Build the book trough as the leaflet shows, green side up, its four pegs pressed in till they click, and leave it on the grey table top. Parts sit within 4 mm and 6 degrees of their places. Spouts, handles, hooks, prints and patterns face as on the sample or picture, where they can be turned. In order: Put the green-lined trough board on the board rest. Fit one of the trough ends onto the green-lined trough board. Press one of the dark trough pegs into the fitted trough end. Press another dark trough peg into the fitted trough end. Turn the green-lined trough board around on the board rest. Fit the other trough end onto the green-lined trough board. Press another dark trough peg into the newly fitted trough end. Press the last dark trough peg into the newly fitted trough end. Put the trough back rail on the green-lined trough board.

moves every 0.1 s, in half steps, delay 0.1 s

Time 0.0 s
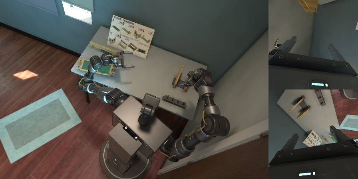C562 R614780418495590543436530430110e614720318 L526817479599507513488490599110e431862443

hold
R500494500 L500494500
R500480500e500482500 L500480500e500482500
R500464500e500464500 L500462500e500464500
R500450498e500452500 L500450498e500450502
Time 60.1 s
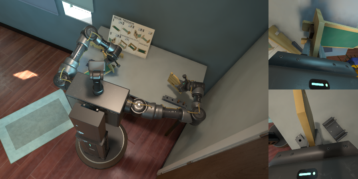C562 R620858449465580548573491568011e624793356 L474874506479594527421499439021e441771494

R463500486504458498500 L467500486494456517500e527508489
R465500486502460498500 L468500484492456515500e521516494
R463500490502458496500 L474502483492456513500e516522498
R467502492502458498500 L489502491495458508500e517514496
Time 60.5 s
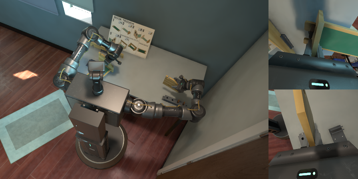C562 R613859447453580538550489586011e625792361 L470874504468593517442495418011e444771493

R473508491504458500500 L499502494495460506500e517500492
R475508489504460500500 L499502494495462506500
R471506489504460498500 L497500492498462504500e506506499
R467504492502458498500 L495500491498462500500e498510504
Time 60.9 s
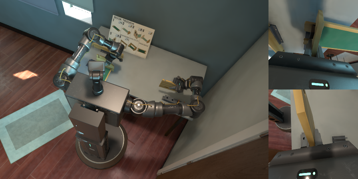C562 R607860445444579525523486596011e625792368 L469874503462593506468493406011e446773492

R464506496502458498500 L495500493498460500500e491506505
R462510500502458500500 L497500494496462502500e500502500
R460514500502458500500 L501500492498462502500e502498498
R458516501502458500500e492488557 L507500489498462502500e502504500
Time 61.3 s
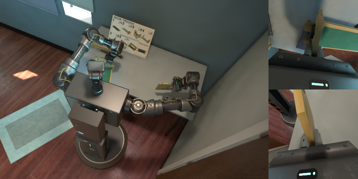C562 R600862444440579509494484599011e624790378 L469874502463593495496493400011e445774493

R455516503504458500500e490480557 L513498489498462500500e500514504
R453518505504458502500e487482561 L515498490496460500500e497518506
R451520505502458502500 L519498490496460500500e500518504
R451520505502460502500 L521498488496462500500e504504498
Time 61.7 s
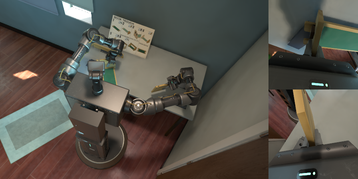C562 R591866445439579493466482592011e622787390 L472874500466593485524493403011e446776494

R453520505504460502500 L526498487498462500500e506500497
R453522505504458502500 L526498487498462500500e502506500
R451522507504458500500 L525498489498462500500e498514504
R451522509502458500500 L525498491496462498500e491516507
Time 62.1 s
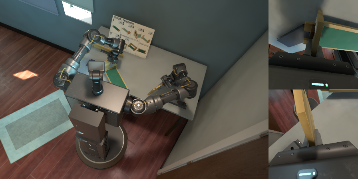C562 R582871446442579478441479578011e618787402 L477874498471593477550494413011e447777493

R453520509502460502500 L525498491496460498500e491518507
R453520509504460504500 L527496489496460498500e487516509
R453520509505464507500 L525496489498462500500e491506505
R454520513509472511500 L527494489498464498500e489498505
